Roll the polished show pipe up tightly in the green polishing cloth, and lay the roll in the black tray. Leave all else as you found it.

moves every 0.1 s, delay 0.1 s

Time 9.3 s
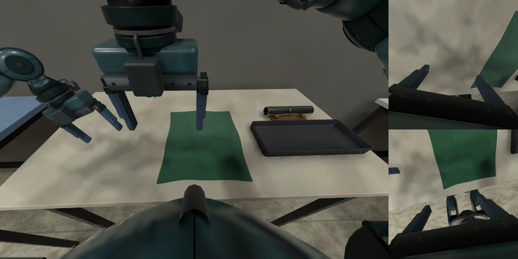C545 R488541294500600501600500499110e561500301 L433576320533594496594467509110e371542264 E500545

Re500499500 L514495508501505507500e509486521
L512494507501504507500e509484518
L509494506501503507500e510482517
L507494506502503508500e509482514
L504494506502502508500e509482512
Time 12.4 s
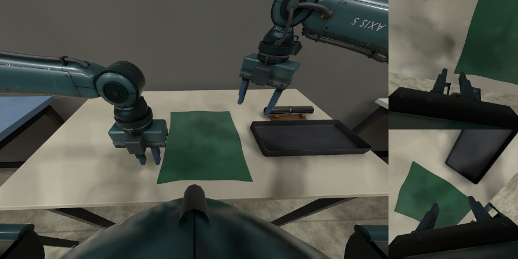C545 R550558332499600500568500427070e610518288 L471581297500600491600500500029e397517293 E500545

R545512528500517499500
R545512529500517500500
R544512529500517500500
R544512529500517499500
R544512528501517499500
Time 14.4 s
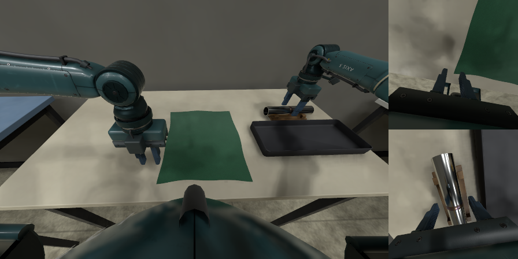C545 R608590368500600500502500400070e608535293 L471581297500600491600500500029e396517293 E500545

hold
hold
R500499500500500500460
hold
hold
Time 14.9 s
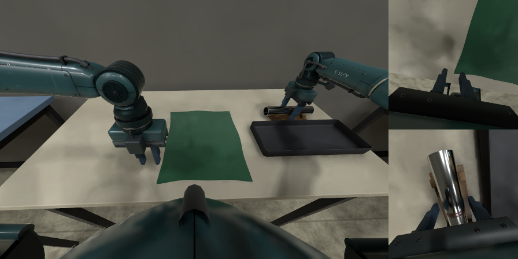C545 R608592368500600500502500400060e608535293 L471581297500600491600500500029e397517293 E500545

hold
hold
hold
hold
hold
R499478500
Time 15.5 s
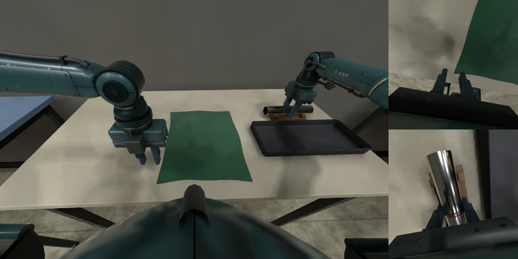C545 R608592368500600500502500400041e608535293 L471581297500600491600500500029e397517293 E500545

R496458499
R484454493
R472465485
R463481480
R457495478
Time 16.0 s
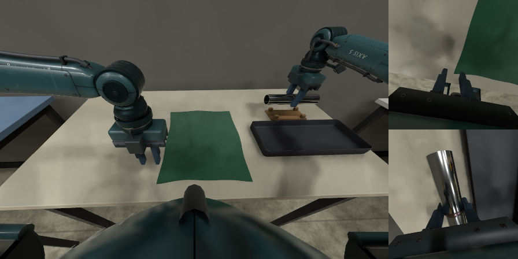C545 R594574361500600500502500400041e611528289 L471581297500600491600500500029e396517293 E500545

R454501477e506496493
R454502476e503496496
R454502476e501497498
R453502476500501501500
R454502476
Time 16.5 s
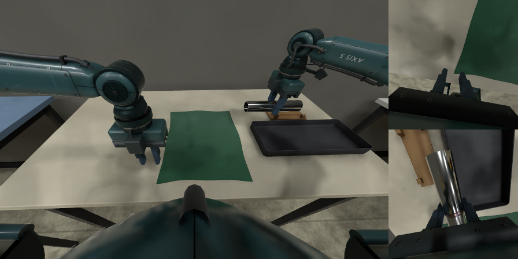C545 R571576350500600501501501400041e613526287 L471581297500600491600500500029e397517293 E500545

R453502476
R454502477
R454502477
R455502477
R454502476e481494514
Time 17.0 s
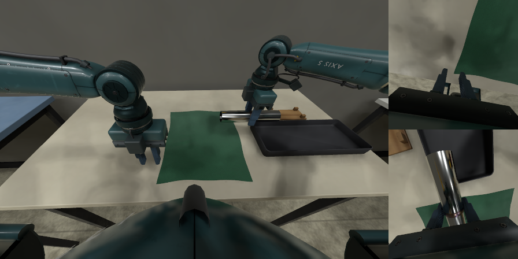C545 R546578337500600501501501400041e606525293 L471581297500600491600500500029e397517293 E500545

R454502476e478494515
R455502477e474494516
R455502477e472495516
R456502477e469496516
R457506477e468498515
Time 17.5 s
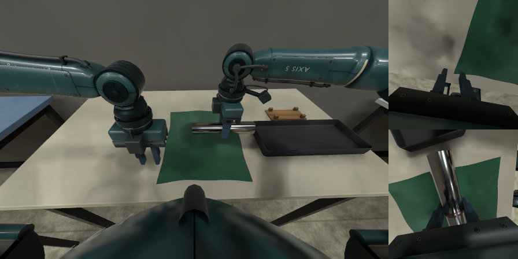C545 R520580324500600501501501400041e592522302 L471581297500600491600500500029e397517293 E500545

R461512480e469503514
R475524487e480509510
R489531494e491513506
R498525498
R500515500
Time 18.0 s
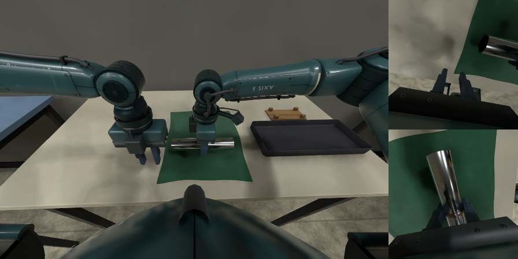C545 R509592318500600500501500400041e582527307 L471581297500600491600500500029e397517293 E500545

R500506500500500500500
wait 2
R500500500
R500502500500500500517
R500502500
hold
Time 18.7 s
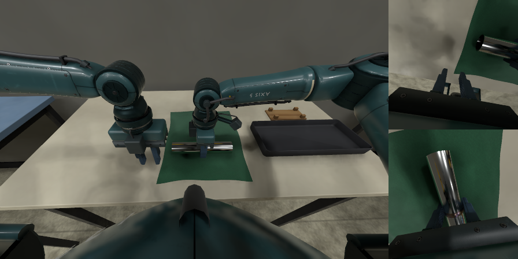C545 R509594319500600500501500400048e582528307 L471581297500600491600500500029e397517293 E500545

hold
R501497500
R502478499
R503460498500499500471
R505467495499493500500
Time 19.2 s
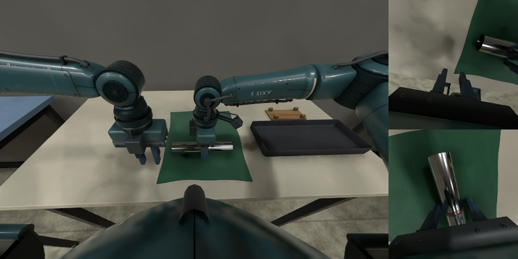C545 R509588318500600501501501400058e583524306 L471581297500600491600500500029e397517293 E500545

R508484493499486500500
R510495492499482501500
R510498490499481501500
R511500489499482500500
R511500489499482500500
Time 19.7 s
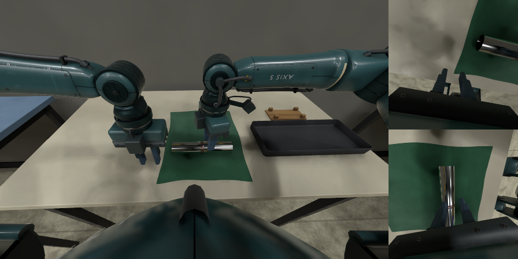C545 R514581314499600499529499404029e589524303 L471581297500600491600500500029e397517293 E500545

R512500489499481501500
R512501489499482501500e513501494
R512501489499482501500e510501494
R511500489499482500500e512501494
R512500489498481500500
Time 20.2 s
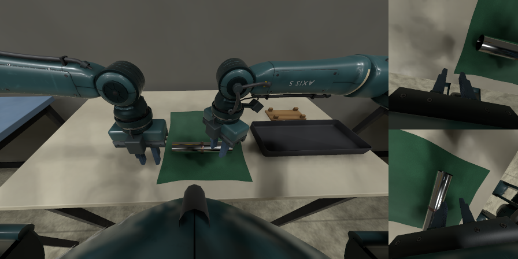C545 R520581307499600497561498421029e596525300 L471581297500600491600500500029e397517293 E500545

R511500489499481501500 L500501500
R511500489499482501500 L504505496
R512501490499482500500 L508510493
R512502490499482500500 L509512491
R511503490499482501500 L509512491
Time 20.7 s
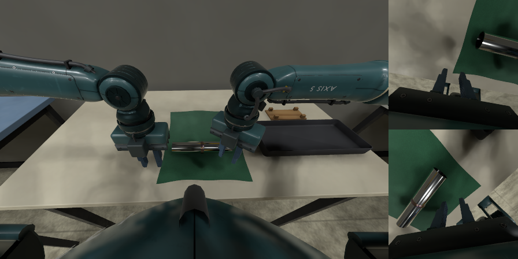C545 R527582301500600495585498447029e602527297 L473584295500600491600500500029e399518295 E500545

R512504489499482501500 L509512491
R514506488499482501500 L509512492
R515508488499482501500 L505507495
R515510488499481501500e514506489
R514512488498481501500e514505489
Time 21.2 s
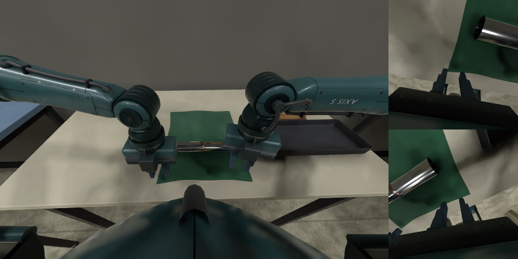C545 R534585295500600493598499480029e609531291 L477589291500600491600500500029e403519298 E500545

R513511490498483501500
R508507494499490501500
hold
hold
R500500500
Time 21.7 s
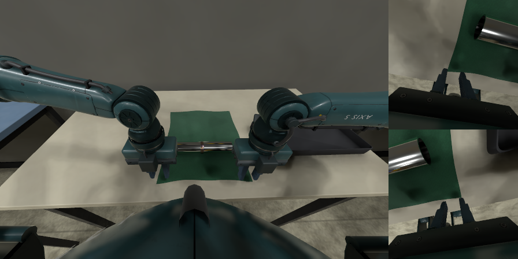C545 R538589291500600491600500500029e613533288 L477589291500600491600500500029e403519298 E500545

R501501500 L501501500
R501509501 L505509498500499500500
R500517503 L509517495
R500517503 L507517496
R500513501 L502513499
R499507500 L500507500
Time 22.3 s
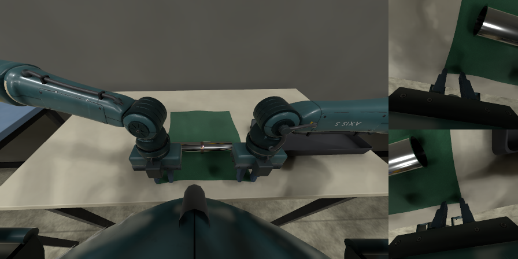C545 R539595292500600491600500500029e613536289 L479595289500600491600500501029e407522302 E500545

hold
hold
R499505500500500500493 L501504501499500500493
R498504501500500500490 L502504501499500500490
R497504501 L502504502
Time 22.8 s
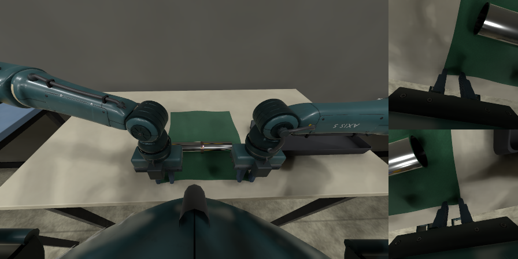C545 R538595293500600492600500500019e613536289 L480596290500600491600500501020e407523302 E500545

R498504501499500500490 L502504501500500500490e504497501
R498504501499500500491 L502504501500500500490e504497501
R499504500499500500497 L502504501499500501497e503503503
R498504501 L502504501e503503503
R498504501499500499495 L502504501500500500495
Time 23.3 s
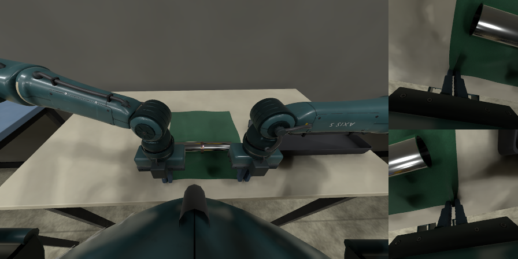C545 R537595293500600492600501501007e611537290 L481596290500600491600500501006e409522303 E500545

R498504501 L502504501
R497504501 L501504501
L501504501
R500502501 L501502502
R500494503 L500494504
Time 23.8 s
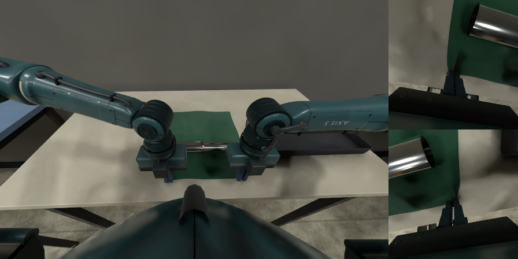C545 R536595293500600492600500501006e610536292 L482596291500600492600500501002e410522303 E500545

R501485505 L499485505
R501487504 L499486503
R500495501
hold
R500500500
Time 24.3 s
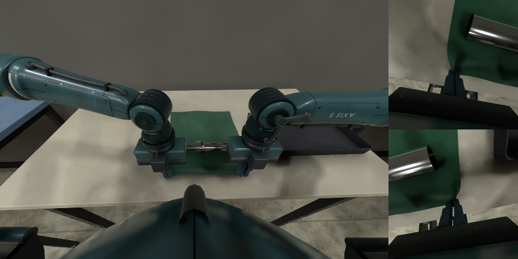C545 R536590295500600491600500501006e610534291 L482591292500600491600500501002e409520302 E500545

L500499501499500500500
R500492506496500500500 L500492506495500500500
R500483514491500500500 L499483513491500500500
R500479518488500500500 L499479517489500500500
R500479519488500500500 L499479519488500500500
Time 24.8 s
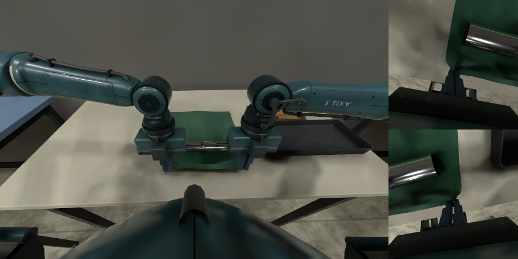C545 R536583301500597478600500501006e609533292 L482584298500598478600500501002e408520301 E500545

R500483520488500500500 L499484520487500500500
R500488522488500500500 L499488521487500499500
R500494523488500499500e485498511 L499494522488500500500
R500498524489500499500 L499498523489500500500
R500502522490500499500 L499502522490500500500e513507508
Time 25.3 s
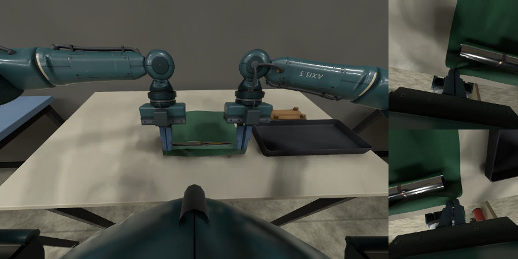C545 R536578312500591458600500500006e601532298 L482579309501590457600500501002e412524304 E500545

R500505519491500500500 L499504520491500500500
R500507517492500500500e486498508 L499508516492500500500
R501509514493500499506e487499507 L499509514494500500510
R503506510496500499500e492498504 L497506509496500501500
R505503504499500500518e498496501 L495502504499500501516
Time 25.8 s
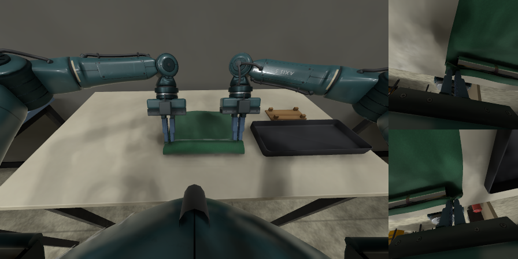C545 R537581320500584445600500500006e594533302 L481582317501584445600500501012e417528307 E500545

R506500501e502496499 L494501501
R506499501501500500500 L494500501
R503493507505500500500 L495492507505500500500
R498484514511500500513 L495483514510500500500
R491485509512505499500 L487483511514500500500
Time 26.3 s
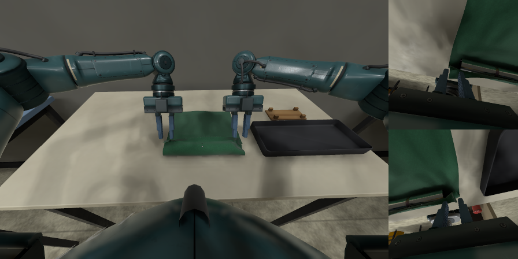C545 R538577324500589455600500499036e595529301 L477578322500589454600500501024e415526306 E500545

R485494500510511497500 L475489503515500500500
R481501495509513496500 L467494498515500500500
R479503492508514497500 L463496496515500501500e461490473
R479504491508514497500 L461497495515500501500e461492469
R479504491508514497500 L461496495515500500500
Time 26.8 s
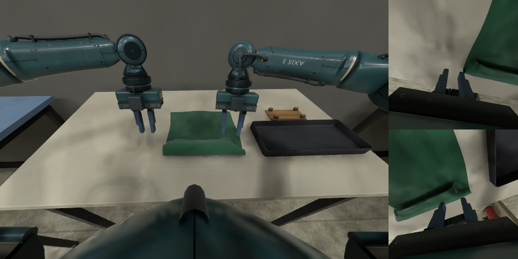C545 R528577321497595469597496476036e595525301 L460575320500598480600500501024e395520293 E500545

R479504491508514497500e494490501 L461496495515500500500
R480504491508515497500 L462496495515500501500
R480504491508515497500 L475498496509500501500
R480504491508514497500 L491499498503500501500
R480504492508514497500
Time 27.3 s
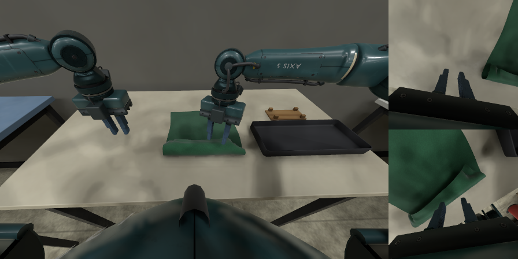C545 R517580317496599485586496450036e590520302 L445573318500600500600500501024e381522279 E500545

R480504491508514497500 L500500501500500500500
R480503491508514497500
R481503491508514497500
R488503494505510498500
R495501498
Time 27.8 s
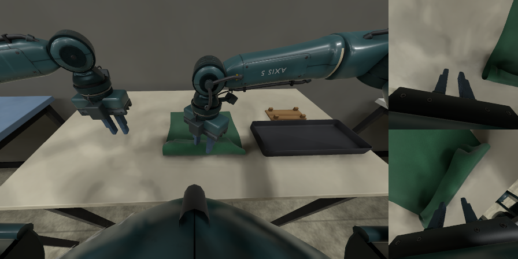C545 R507582312500600500571500429036e580515304 L445573319500600500600500501024e381522279 E500545

hold
hold
R500507500500500500500
R500512501
R500509511500501500500e496503502
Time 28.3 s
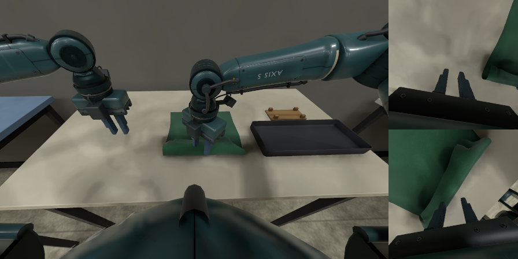C545 R507584312500600500571500429036e580516305 L445573319500600500600500501024e381522279 E500545

R500504523e497500501
R501505528e496506503 L500501500
R501504528e495508504
R500504529
R500504528
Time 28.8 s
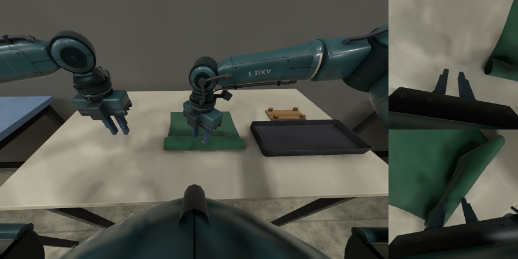C545 R506584327500600500570500429037e578518306 L445574319500600500600500501024e381522279 E500545

R501504529
R501504529
R500505529
R500504527
R500496516
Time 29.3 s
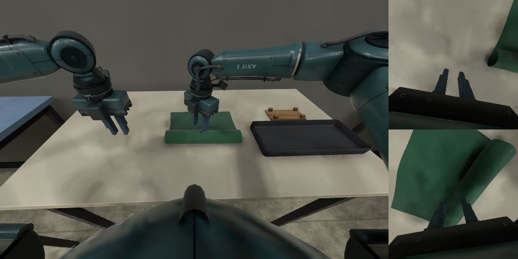C545 R507585342500600499570499429036e573521308 L445574318500600500600500501024e381522279 E500545

R500488500501500500487
R500489476
R501497459e515488493
R501501470
hold
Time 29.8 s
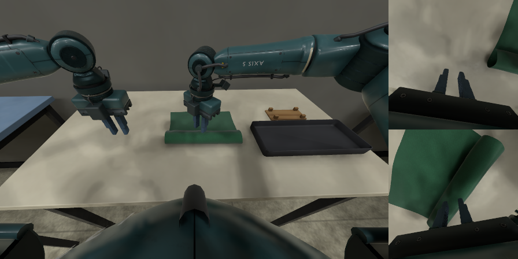C545 R507581331500600501570500429023e577517306 L445573319500600500600500501024e381522279 E500545

R500500499
R500500500
hold
hold
hold
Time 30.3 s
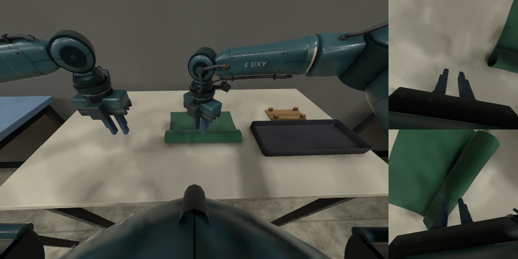C545 R507581330500600500570500429023e577517306 L445574318500600500600500501024e381522279 E500545

hold
R500500499
R500500494
R500501489
R500507491
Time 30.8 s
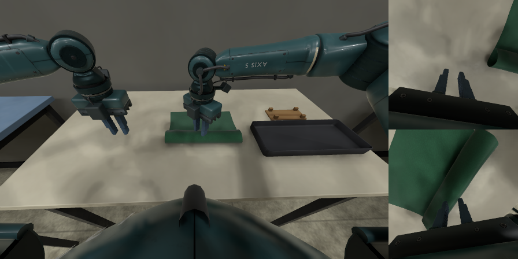C545 R507582328500600500570500429023e577517306 L445574318500600500600500501024e381522279 E500545

R500512499
R500510513
R500504524
R500505530
R500505531
